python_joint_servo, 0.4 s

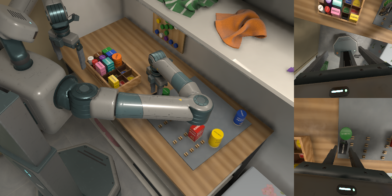R joints 77 67 -85 126 -99 87 89, 467 -355 103, 0 0 -100, -51 -86 0, 49. L joints 110 11 -72 137 -61 90 -52, 284 11 339, 0 0 -100, 0 -100 0, 128. Torso joints 694. Base. Camera -333 -711 1177, 55 28 -79, 46 -89 0
right.servo_j([1.338, 1.177, -1.488, 2.199, -1.728, 1.517, 1.555])
right.gripper.move(0.049)
left.servo_j([1.923, 0.199, -1.264, 2.388, -1.064, 1.565, -0.901])
left.gripper.move(0.128)
torso.move(0.694)
base.move(0.000, 0.000, 0.000)

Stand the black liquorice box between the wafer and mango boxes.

right.servo_j([1.298, 1.171, -1.502, 2.189, -1.772, 1.482, 1.555])
